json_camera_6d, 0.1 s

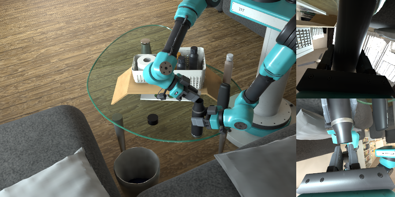R 188 -12 1218, 85 46 25, 13 -66 74, 16. L 209 77 1296, -88 -1 48, -37 63 -68, 51. Camera 1031, -6 -75 -66
{"right": {"position": [0.188, -0.012, 1.218], "rotation": [-0.508, 0.599, 0.619, 0.133, -0.656, 0.743], "gripper": 0.016}, "left": {"position": [0.209, 0.077, 1.296], "rotation": [0.296, 0.778, 0.554, -0.375, 0.628, -0.682], "gripper": 0.051}}

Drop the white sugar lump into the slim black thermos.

{"right": {"position": [0.190, -0.012, 1.219], "rotation": [-0.508, 0.599, 0.619, 0.133, -0.656, 0.743], "gripper": 0.015}, "left": {"position": [0.209, 0.078, 1.296], "rotation": [0.297, 0.781, 0.550, -0.375, 0.625, -0.685], "gripper": 0.042}}
